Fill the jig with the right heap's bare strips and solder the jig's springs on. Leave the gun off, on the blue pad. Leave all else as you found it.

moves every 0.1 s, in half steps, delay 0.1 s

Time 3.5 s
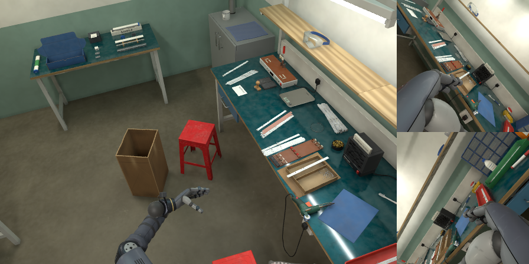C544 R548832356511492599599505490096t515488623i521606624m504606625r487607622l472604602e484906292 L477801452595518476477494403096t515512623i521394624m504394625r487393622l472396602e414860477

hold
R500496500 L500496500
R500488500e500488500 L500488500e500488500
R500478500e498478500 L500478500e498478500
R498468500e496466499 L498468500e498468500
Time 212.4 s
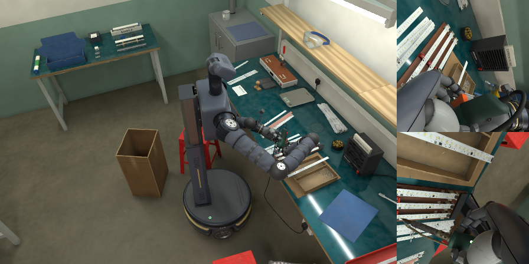C544 R596850571465543583456571445025t516527624i523566625m506568625r490543556l478542550e567802490 L591835574555492417432438461032t516486625i515421626m506455563r490457556l478458551e505864659

hold
hold
hold
hold
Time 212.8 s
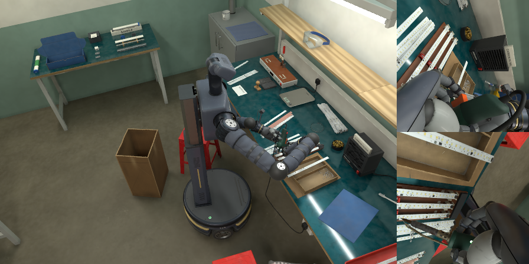C544 R596850571465543583456571445025t516527624i523566625m506568625r490543556l478542550e567802490 L591835574555492417432438461032t516486625i515421626m506455563r490457556l478458551e505864659

Lt500477496i502520496r500500501l500500501
Lt499489499i500509499m500501504r500502503l501502502
Lt499504500i500495500m500502508r500501505l500501504
Lt499510500i500490500m500501508r500502505l501502505
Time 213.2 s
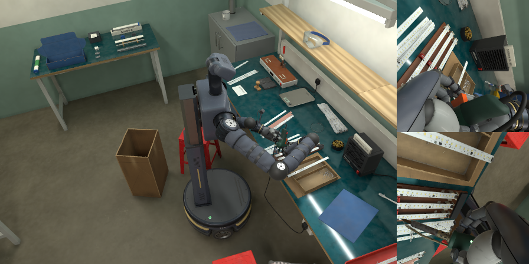C544 R596850571464543583456571445025t515527624i523566625m506568625r490543556l478542550e567802490 L591836574555492417432438461036t516488625i515418625m506456565r490458558l478459552e505864659

Lt499509500i500492500m500500506
Li500494500m500499504r500500502l500500502
Lt499505499i500499500r500500502l500500502
Lr500500502
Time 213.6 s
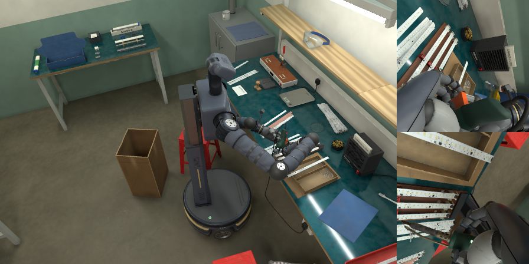C544 R596849571465543583456571445025t514527624i523565625m506568625r490543556l478542550e567802490 L591836574555492417432438461050t515498625i515408626m506457574r490459562l478460557e505864659

Lr500500502l501500502
Lt499500500r500500502
Lt500499500l501500501
hold
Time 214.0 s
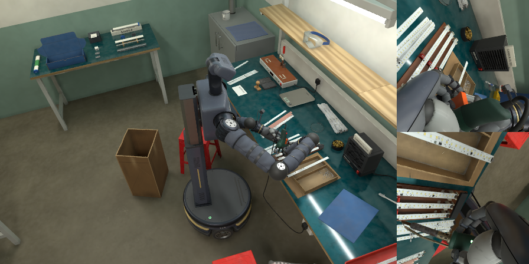C544 R596849571465543583456571445025t514527624i523565625m506568625r490543556l478542550e567802490 L591836574555492417432438461051t515499624i515409626m506456574r490459565l479461559e505864659

Lt500499500r500501501
Lt500499500
Lt500499500
Lt500499500
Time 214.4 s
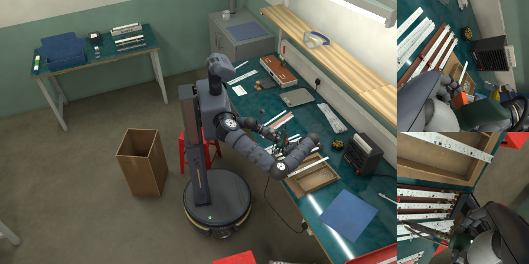C544 R596849571465543583456571445025t514527624i523565625m506568625r490543556l478542550e567802490 L591836574555492417432438461050t515498624i515409626m506456574r490460566l479461559e505864659

L496500507500504500500t500504500i500495500
L484502527500514500500t500506500
L475502548500524500500
L471502559500528500500t500504500e495482605
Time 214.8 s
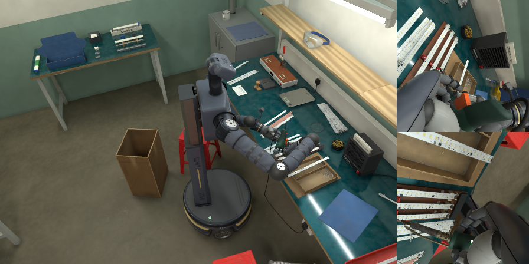C544 R596850571465542583456571445025t514527624i523565625m506568625r490543556l478542550e567802490 L588836578549492413429438466056t515502624i515405626m506456574r490460566l479461559e505863664

R502492498 L471500565500526500500e488474608
R507474487498498498500 L475496578500518500500t499501500e485464615
R517460471496496491500 L476492589500510498500e480452620
R532466448492492482500t507537485i498482494m499480492 L477490595498508498500t499500500e473440621
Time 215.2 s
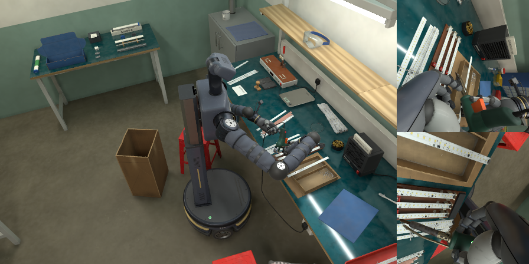C544 R597846569465544583458571444025t514527624i523565625m506568625r490543556l478542550e567801490 L582836593535492407425438477058t515503624i515405626m506456574r490460566l479461559e504858687

R545478428487490475500 L477490595498508500500t500499500e469426620
R550482421485488474500 L479490596500508500500t500498500e466410617
R551482419485486474500 L479490596500506500500e461392610
R550484421486486472500 L479490596500506500500
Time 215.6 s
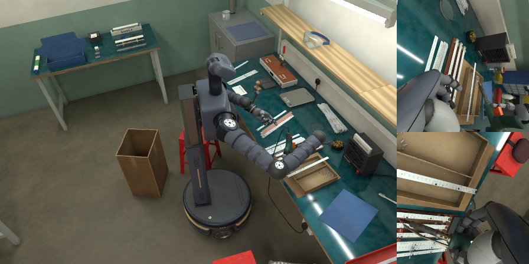C544 R607842554467557575476572435025t514527624i524565625m507568625r490543556l478542550e565795486 L577833614529492405423438482057t515502624i515405626m506456574r490460566l479461559e497842713

R550486421486488472500 L479492596500508500500
R550488421486488472500 L479492596500508500500
R549492419484488472500 L481492584500506500500
R549496419484488472500 L490494547
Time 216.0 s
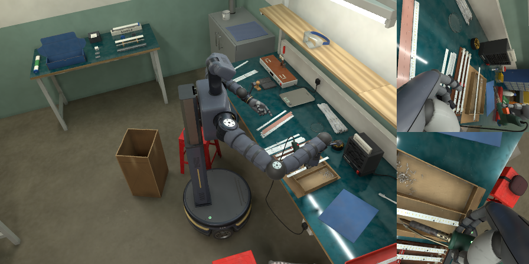C544 R618840536474571565498567426025t514527624i524565625m507568626r490543556l478542550e562791483 L572832634524492403423438486056t515502624i515405626m506456574r490460566l479461559e488813733

R548498421486486470500
R550504421486486472500
R548510421486488472500t507537485m499480491
R548514422486488472500e481494485
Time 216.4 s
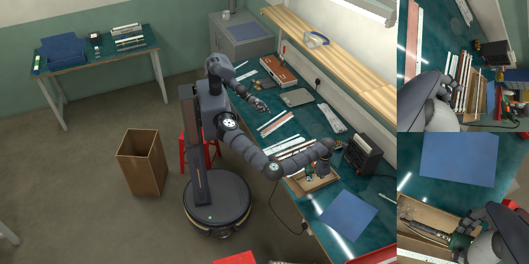C544 R630841518485582555519557420025t514527624i524565625m507568626r490543556l478542550e558790480 L571831638524492403423438486056t515502624i515405626m506456574r490460566l479461559e486803736

R548518422486488472500e479492485
R548522422486488472500e484504490
R545528424485488474500e484508490 Le494504499
R545532426485490474500
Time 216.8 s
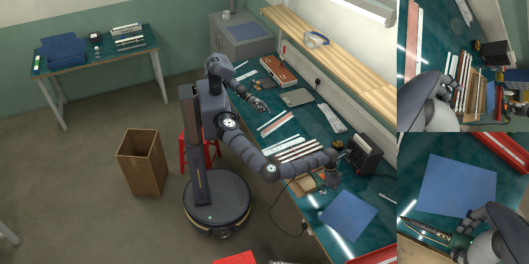C544 R641845501498589545537543418025t515527625i524565625m507568625r490543556l478542550e554789477 L571831638524492403422438486056t515502624i515405626m506456574r490460566l479461559e486803736

R545534426488490473500
R545536426488488473500
R543538426485488474500
R543538427485488474500
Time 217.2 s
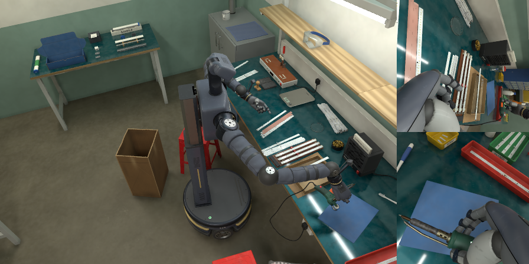C544 R651853484512592537551526418025t516526625i524565625m507568625r490543556l478542550e552792476 L571831638524492403423438486056t515502624i515405626m506456574r490460566l479461559e485804736

R545538428488488473500
R544542430488488473500
R538546439487490475500
R525550462493496484500
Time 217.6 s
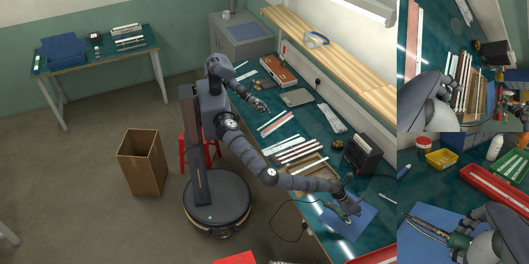C544 R661862468527592529562507422025t518526625i524565625m507567625r490543556l478542550e554797478 L571831638524492403423438486056t515502624i515405626m506456574r490460566l479461559e485804736

R512546484
R503526497498500498500
Rt502538484
hold
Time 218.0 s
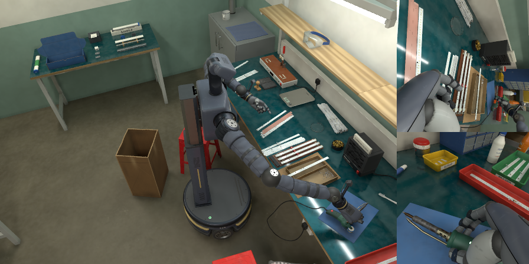C544 R664869464531591528563502423025t518526625i524565625m507567625r490543556l478542550e556802481 L571831638524492403423438486056t515502624i515405626m506456574r490460566l479461559e485804736

R500498500
hold
hold
Rt501538484i498482494
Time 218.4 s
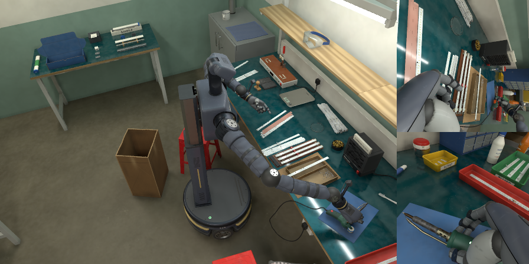C544 R664869464531591528563502423025t518526625i523565625m507567625r490543556l478542550e556802481 L571831638524492403423438486056t515502624i515405626m506456574r490460566l479461559e485804736

hold
R500498502
R500496502
hold
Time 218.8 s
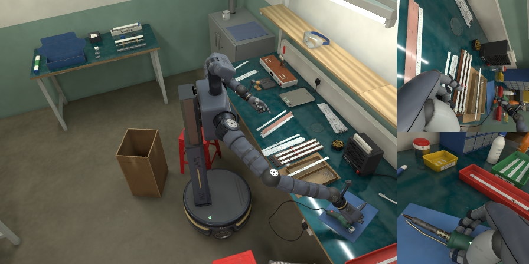C544 R664869465531591528563502423025t517526625i524565625m507567625r490543556l478542550e556802481 L571831638524492403423438486056t515502624i515405626m506456574r490460566l479461559e485804736

hold
hold
R502508502494498511500e518496512
R503518503488496518500t501538484i498483494e532498523
R503516505488498516500 L500500502
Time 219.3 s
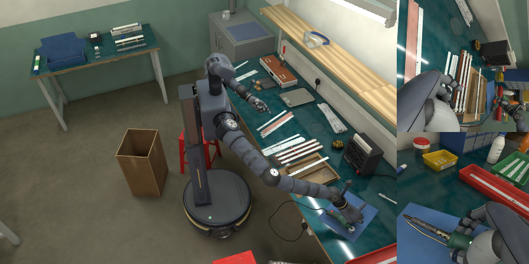C544 R663870465528592526563503423025t517526625i524565625m507567625r490543556l478542550e558802482 L571831638524492403423438486056t515502624i515405626m506456574r490460566l479461559e485804736

R500512502492498508500
R498508500
R498508500500500502500
hold
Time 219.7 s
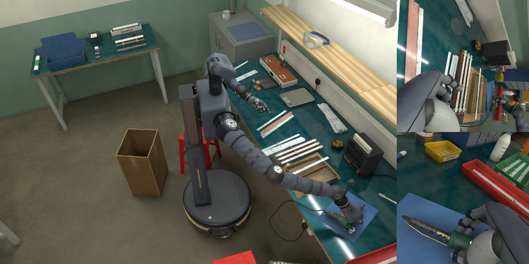C544 R664873465521595521565503424025t517526625i525565625m507567625r490543556l478542550e561802485 L571831638524492403423438486056t515502624i515405626m506456574r490460566l479461559e485804736

hold
hold
hold
Rt500529490i498488496m498486494
Rt500510498i499496499m499495498
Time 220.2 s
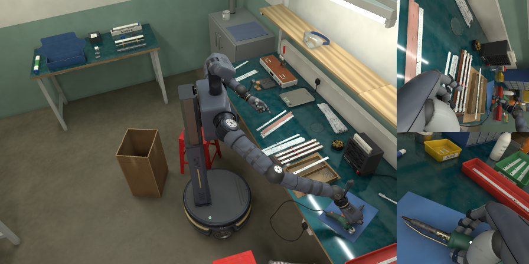C544 R664874465521596521564503423025t517526625i525565625m507567625r490543556l478542550e562803485 L571831638524492403423438486056t515502624i515405626m506456574r490460566l479461559e485804736

R500502500t500499500i500501500m500501500
Rt500498500i500502500m501502500
R500502500t500498500i501503500m501503500
Rt500497500i500504500m500504500
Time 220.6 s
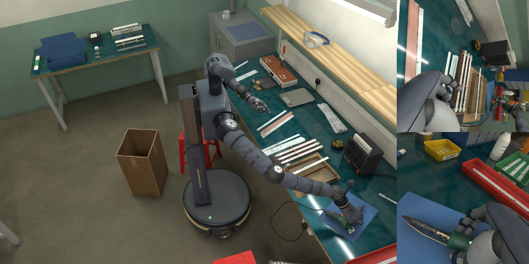C544 R664874465521596521564503423029t517523625i524567625m507569625r490543556l478542550e562803485 L571831638524492403423438486056t515502624i515405626m506456574r490460566l479461559e485804736

Rt499489499i500512500m500511500r500498504l500498504
Rt499488499i499515500m499512500r500499503l500499503
Ri499510500m499508500r500498506l501498505
Rt499496500l501499502
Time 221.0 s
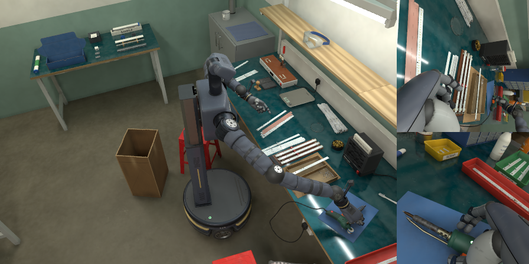C544 R664874465520596521564503423050t516514624i524579625m507579626r490541558l478541553e562803486 L571831638524492403423438486056t515502624i515405626m506456574r490460566l479461559e485804736

Rt498498500l500500502
Rr500500502l500500502
R500496500r500500502
R497486497t499500500r500500502
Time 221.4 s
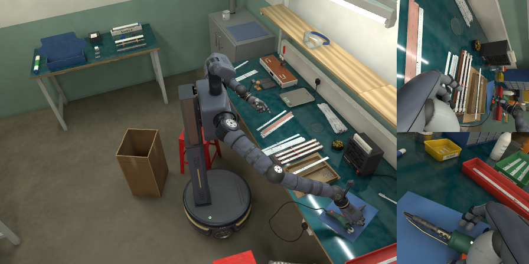C544 R664874465520596521564503423057t515510624i524582625m506582626r490540563l478540556e562803486 L571831638524492403423438486056t515502624i515405626m506456574r490460566l479461559e485804736

R493474492r500500502l500500502
R490464490t500501500r500500502
R490456492l501500501
R487440487l501500501
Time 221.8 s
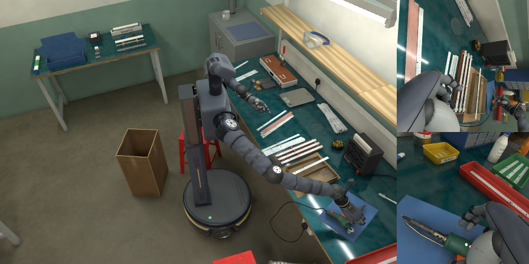C544 R663869464520596521564503423057t515510624i524582625m506582626r490540565l478540559e560800483 L571831638524492403423438486056t515502624i515405626m506456574r490460566l479461559e485804736

R485432484
R490454490
hold
hold
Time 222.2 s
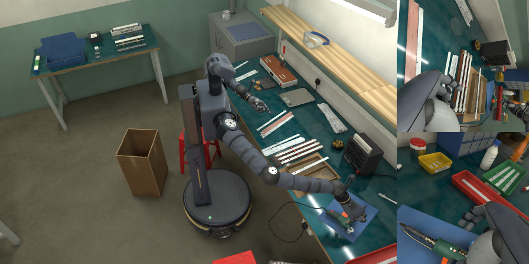C544 R660857461521596521564503423056t515511624i524582625m506582626r490540566l479540559e555795478 L571831638524492403422438486056t515502624i515405626m506456574r490460566l479461559e485804736

hold
L500500500
hold
hold
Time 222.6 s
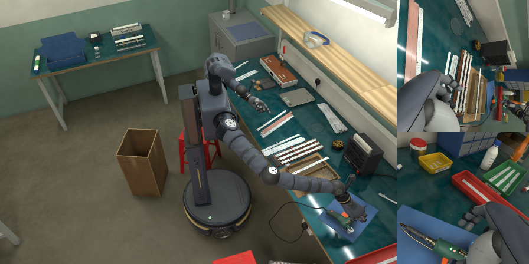C544 R660857461520596521564503423056t515511624i524582625m506582626r490540566l479540559e555795478 L571831638524492403423438486056t515502624i515405626m506456574r490460566l479461559e485804736

hold
hold
Rt501501500i500501500
Rt520508501i501512499m500507501r500500502l500499500
Rt545533492i502532493m500527501r499503524l500498508
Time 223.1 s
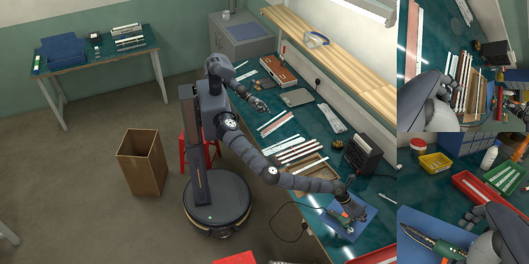C544 R660857461520596521564503423056t515511624i524583625m506582626r490540566l479540559e555795478 L571831638524492403423438486056t515502624i515405626m506456574r490460566l479461559e485804736

Rt552556475i502548481m499551491r495536552l495512534
Rt531570459i502544476m498553482r493589538l485551542
Rt495564456i501524484m498537481r494594507l480580516
Rt482539473i500508492m499517488r497564479l485567491
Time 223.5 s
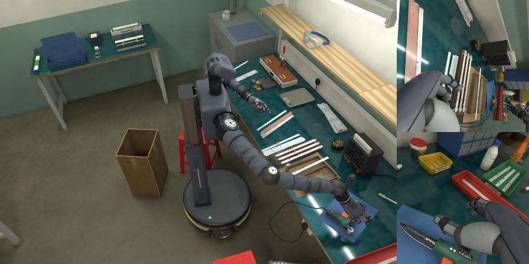C544 R660857461520596521564503423052t574565601i526631609m505632619r485579620l474553596e555795478 L571831638524492403423438486056t515502624i515405626m506456574r490460566l479461559e485804736

Rt489513492i500503496m500507493r500515491l494526489
Rt497497504i495488510m500490507l500505496
Rt496482512i491457525m499448520r502468516l502489507
Rt486469512i492425525m500407498r505423504l509453511
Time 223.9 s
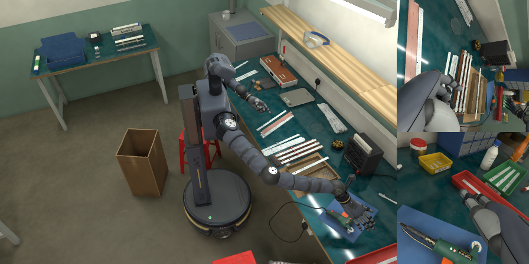C544 R660857461520596521564503423027t560601577i525638603m504647608r483636606l459616592e555795478 L571831638524492403423438486056t515502624i515405626m506456574r490460566l479461559e485804736

Rt475459504i496425511m502415463r506413470l516427486
Rt470460496i499455500m503452450r505442448l514441464
Rt479474493m502487469l513474460
Rt489487495
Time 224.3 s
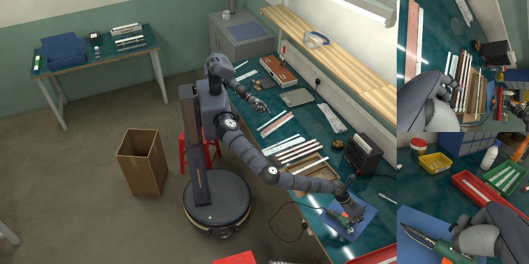C544 R660857461520596521564503423000t534559586i516555627m506546586r489543584l474543581e555795478 L571831638524492403423438486056t515502624i515405626m506456574r490460566l479461559e485804736

Ri501497499m500500497r500500495
R493498503495500497500t498498499i501497499l500500497
R472496514476498489500t498498499i500497499m500500499
R454496525461496483500
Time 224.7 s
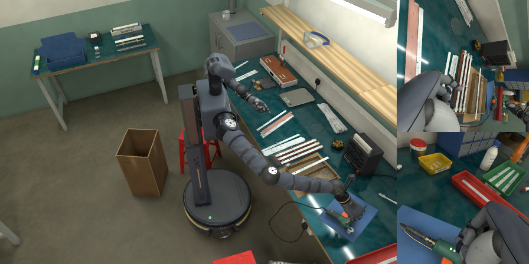C544 R660857461521596520564502423000t523545582i517549625m506544575r490541567l478538560e554795478 L571831638524492403423438486056t515502624i515405626m506456574r490460566l479461559e485804736

R444494533453496479500t499500499
R446494533452496477500
R448494533452494477500
R448496532452494477500
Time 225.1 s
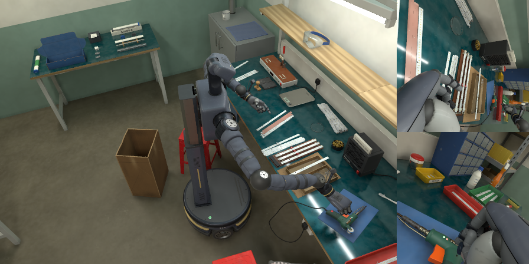C544 R649856466535593489564468430000t521544581i517547624m506544574r490541566l478538559e542793470 L571831638524492403422438486056t515502624i515405626m506456574r490460566l479461559e485804736

R448498532452494477500
R453498528455496480500
R471498518472498488500
hold
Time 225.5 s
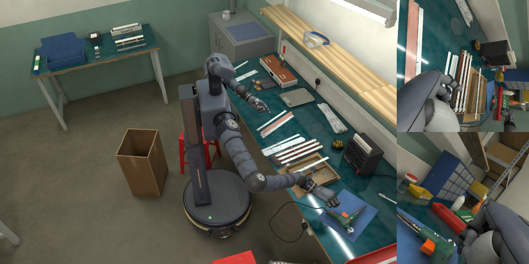C544 R638854472550577461559436450000t521544580i517547624m506544574r490541566l478538559e537795469 L571831638524492403423438486056t515502624i515405626m506456574r490460566l479461559e485804736

hold
hold
hold
hold
R500500498
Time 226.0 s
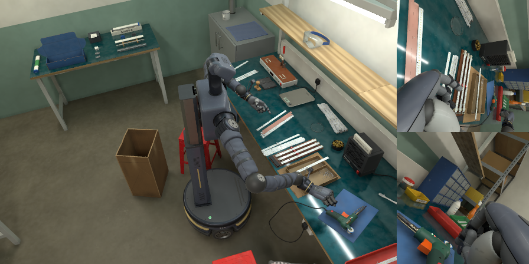C544 R637854472552574458558433453000t521544580i517547624m506544574r490541566l478538559e537796469 L571831638524492403423438486056t515502624i515405626m506456574r490460566l479461559e485804736

hold
hold
R498504500e506496501
R500520500
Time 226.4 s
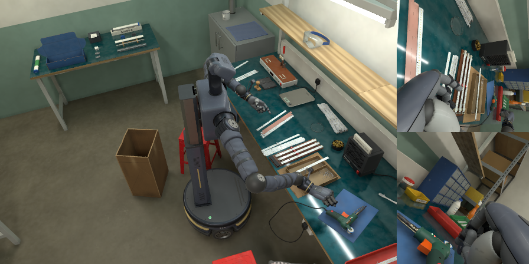C544 R637855472552574458558433453000t521544580i517547624m506544574r490541566l478538559e537796469 L571831638524492403423438486056t515502624i515405626m506456574r490460566l479461559e485804736

R502538500
R500550500
R500546498
R500528498
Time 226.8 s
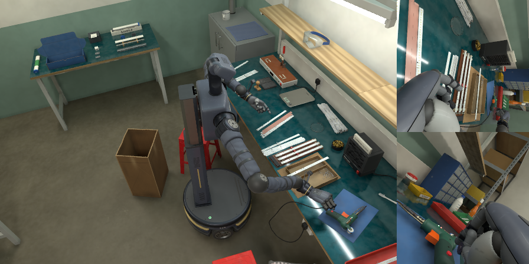C544 R637863472552574458558433453000t521544580i517547624m506544574r490541566l478538559e540798470 L571831638524492403423438486056t515502624i515405626m506456574r490460566l479461559e485804736

hold
hold
hold
R500500502
hold
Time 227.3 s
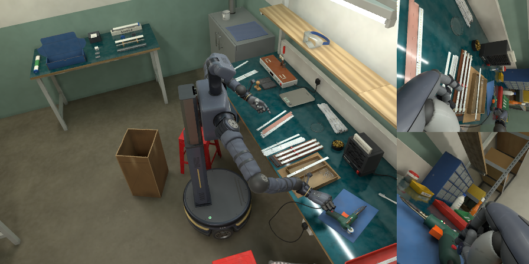C544 R637865472552574458558433453000t521544580i517547624m506544574r490541566l478538559e541800471 L571831638524492403423438486056t515502624i515405626m506456574r490460566l479461559e485804736

R497502503
R497500503
R500502502
R500504500
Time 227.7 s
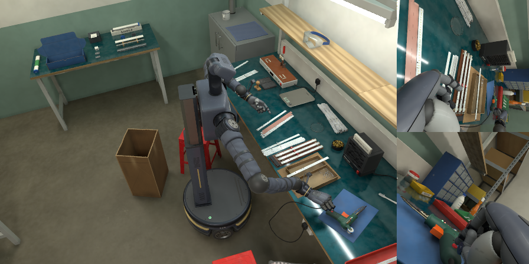C544 R637865472552574458558433453000t521544580i517547624m506544574r490541566l478538559e541800471 L571831638524492403423438486056t515502624i515405626m506456574r490460566l479461559e485804736

R500506500
R500506500
R500506502
R500506502
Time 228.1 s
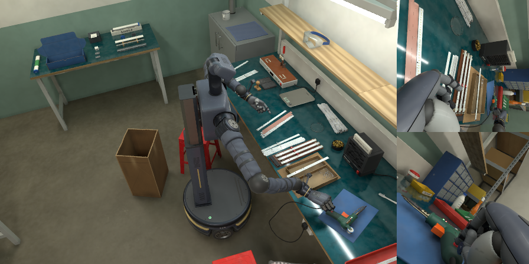C544 R637867472552574458558433453000t521544580i517547624m506544574r490541566l478538559e541801472 L571831638524492403423438486056t515502624i515405626m506456574r490460566l479461559e485804736

R500506500
R500506500
R500506500
R500506500
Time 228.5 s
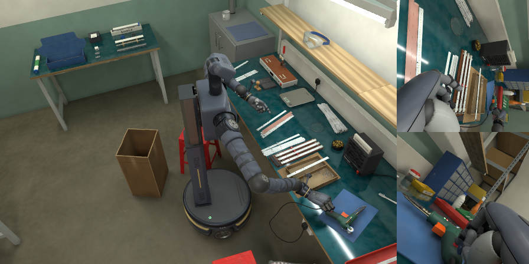C544 R637868473552574458558433453000t521544580i517547624m506544574r490541566l478538559e542801472 L571831638524492403423438486056t515502624i515405626m506456574r490460566l479461559e485804736

R500506500
R500506500
R500506500
R500508500
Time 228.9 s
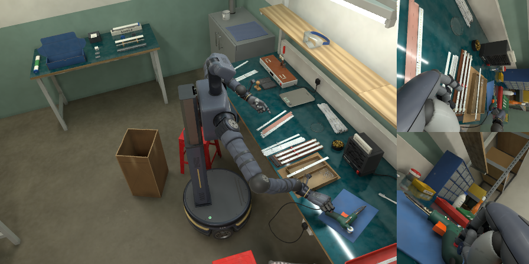C544 R637869473552574458558433453000t521544580i517547624m506544574r490541566l478538559e542802472 L571831638524492403423438486056t515502624i515405626m506456574r490460566l479461559e485804736

R500504500
R500498500
R500494498
R500490498
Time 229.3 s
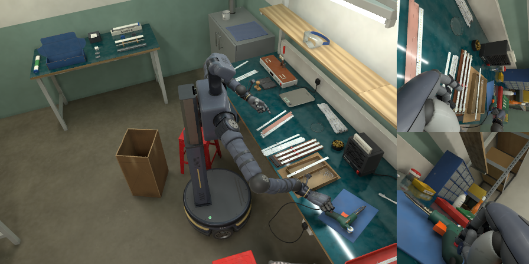C544 R637869473552574458558433453000t521544580i517548624m506544574r490541566l478538559e542802472 L571831638524492403423438486056t515502624i515405626m506456574r490460566l479461559e485804736

R500488500
R500486500
R500488500
R500488500
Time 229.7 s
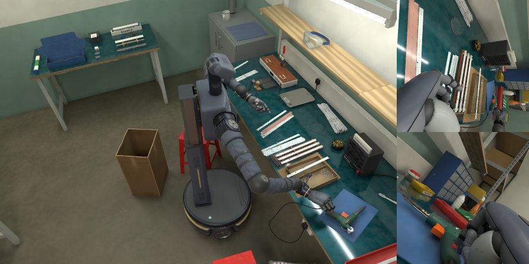C544 R637866472552574458558433453000t521544580i517547624m506544574r490541566l478538559e541801472 L571831638524492403423438486056t515502624i515405626m506456574r490460566l479461559e485804736

R500488500
R500488500
R500488500500500498500
R500488500
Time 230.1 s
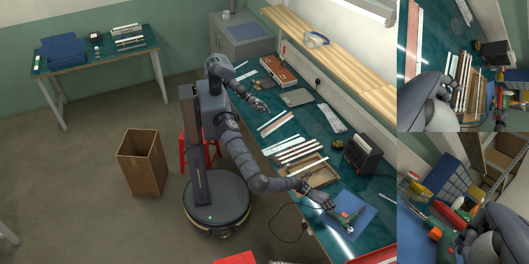C544 R637864473552574458558433453000t521544580i517547624m506544574r490541566l478538559e540800471 L571831638524492403423438486056t515502624i515405626m506456574r490460566l479461559e485804736

R500488500
R500488500
R500488500
R500488500
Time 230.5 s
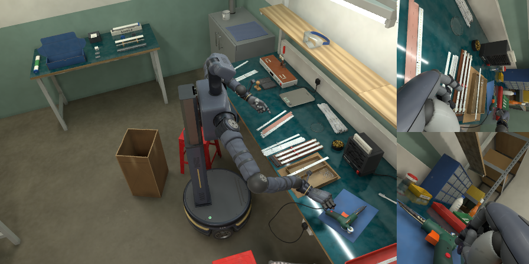C544 R637861473552574458557433453000t521544580i517547624m506544574r490541566l478538559e540799470 L571831638524492403423438486056t515502624i515405626m506456574r490460566l479461559e485804736

R500488500
R498488500
R498488500
R500488500
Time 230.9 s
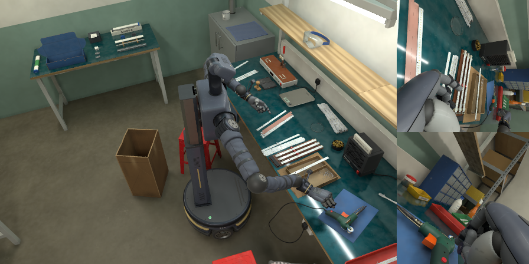C544 R637859473552574458557433453000t521544580i517547624m506544574r490541566l478538559e539797470 L571831638524492403423438486056t515502624i515405626m506456574r490460566l479461559e485804736

R500490500
R500490500
R500488500
R500486500
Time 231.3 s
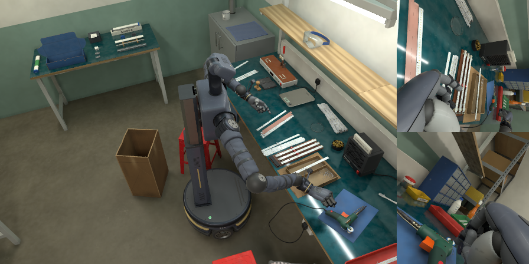C544 R637857473552574458557433453000t521544580i517547624m506544574r490541566l478538559e538796469 L571831638524492403423438486056t515502624i515405626m506456574r490460566l479461559e485804736

R500488500
R500488500
R500492500
R500496500
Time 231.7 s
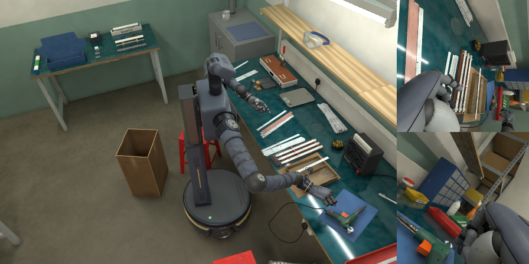C544 R637854472552574458557433453000t521544580i517547624m506544574r490541566l478538559e537795469 L571831638524492403423438486056t515502624i515405626m506456574r490460566l479461559e485804736

hold
hold
R488480510
R475462521
R470452524
